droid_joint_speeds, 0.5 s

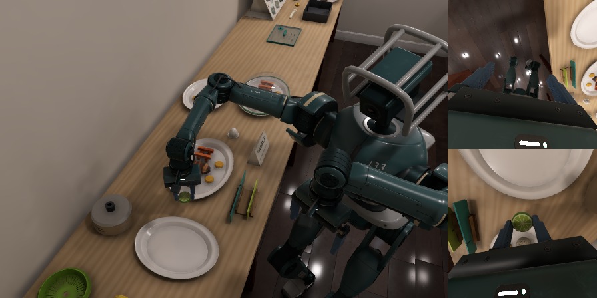R joints 110 59 -111 93 -80 86 -25, 484 -343 98, 0 -1 -100, 84 -54 0, 41. L joints 135 25 -103 90 -50 98 -117, 407 87 317, 0 0 -100, 0 -100 0, 110. Torso joints 357. Base. Camera 877 327 1039, -46 -55 -69, -77 64 0

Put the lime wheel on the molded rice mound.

[0.11, 0.69, 0.02, 0.34, -0.18, 0.19, -0.30, 0.63, 0.00, 0.00, 0.00, 0.00, 0.00, 0.00, 0.00, 0.00, 0.000, 0.000, 0.000, 0.000]
